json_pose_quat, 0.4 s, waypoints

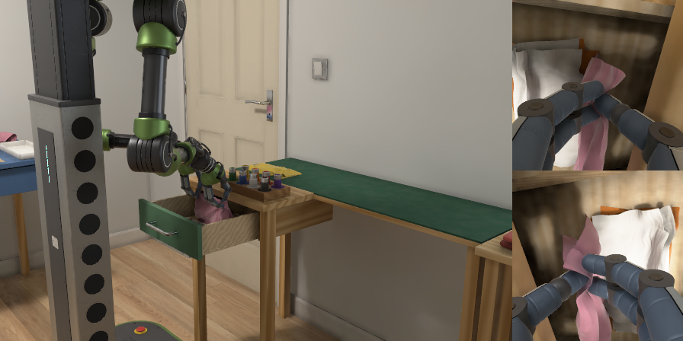R 365 -83 759, 20 0 -98, -98 3 -20, 0, tips 0 -16 142, 12 -4 142, -12 -3 144. L 381 88 759, 21 0 -98, 98 3 21, 0, tips 0 6 146, 12 -3 147, -12 -3 147. Base. Camera -716 -1579 1337, 62 75 -24, 77 -64 0
{"right": {"position": [0.365, -0.083, 0.759], "rotation": [0.073, -0.693, 0.714, -0.071], "gripper": 0.000, "thumb": [0.000, -0.016, 0.142], "index": [0.012, -0.004, 0.142], "middle": [-0.012, -0.003, 0.144]}, "left": {"position": [0.381, 0.088, 0.759], "rotation": [0.075, 0.694, 0.713, 0.073], "gripper": 0.000, "thumb": [0.000, 0.006, 0.146], "index": [0.012, -0.003, 0.147], "middle": [-0.012, -0.003, 0.147]}, "base": [0.000, 0.000, 0.000]}

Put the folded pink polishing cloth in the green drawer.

{"right": {"position": [0.347, -0.083, 0.724], "rotation": [0.074, -0.693, 0.714, -0.071], "thumb": [0.000, 0.007, 0.131], "index": [0.012, -0.019, 0.133], "middle": [-0.012, -0.021, 0.133]}, "left": {"position": [0.350, 0.089, 0.724], "rotation": [0.073, 0.694, 0.713, 0.071], "thumb": [0.000, -0.025, 0.125], "index": [0.012, 0.023, 0.132], "middle": [-0.012, 0.022, 0.132]}}
